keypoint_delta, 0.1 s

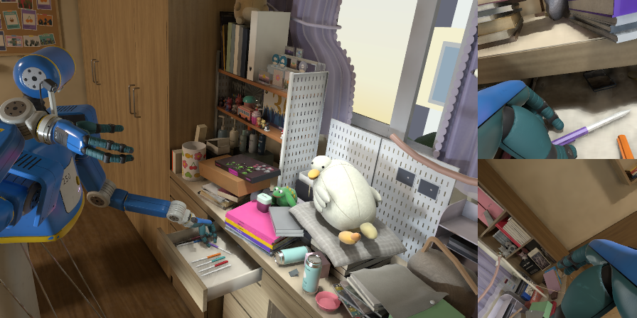R -234 310 795, 89 17 42, 40 12 -91, 96, tips 15 -12 123, 21 106 124, 4 106 125. L -58 1017 1434, 41 87 -28, -57 0 -82, 14, tips 15 -26 124, 15 -67 126, 6 -43 74. Base. Camera 1034, 2 39 92, 100 -6 0

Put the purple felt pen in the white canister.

R500500500499500501499499501 L499504499497499497502499504t500500500i500500500m500500499 B500500500
